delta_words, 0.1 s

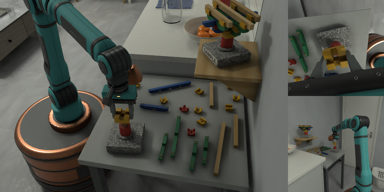R -120 671 710, 0 100 0, -99 0 12, 51. Base. Camera 805, -4 64 77, 100 7 0

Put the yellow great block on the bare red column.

R left 1 down 8 close 10 B500500500
